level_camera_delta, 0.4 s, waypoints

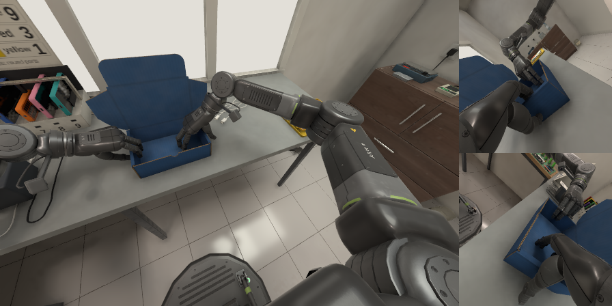R -74 428 373, 1 100 5, -89 3 -46, 96, tips 15 -16 121, 24 105 125, 6 106 125, -10 40 66, -22 39 59. L -262 410 289, 28 91 31, -84 39 -37, 13, tips 14 -33 123, 24 -61 125, 6 -61 125, -10 -41 57, -21 -41 52. Base. Head -24 40. Camera 446, 7 79 61, 100 -9 0

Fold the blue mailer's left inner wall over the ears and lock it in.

R508477509496499516487t500504502i500479501m500478500r500500500l500500500 L502512500496501501510t501505502i500495501m500495501r500501514l501501507 B500500500
